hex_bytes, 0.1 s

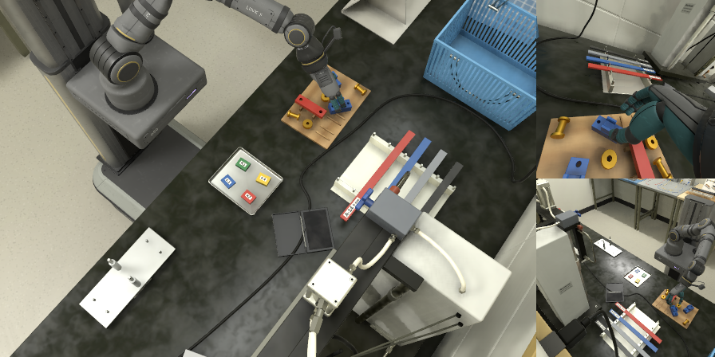R 182 1189 701, 36 93 10, 27 0 -96, 38, tips 13 14 105, 18 65 105, 3 65 106. Base. Camera 1222, 0 93 37, 100 0 0

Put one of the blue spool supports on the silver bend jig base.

7F280484C7EC80E7FA860800800800800800800800800800800800800
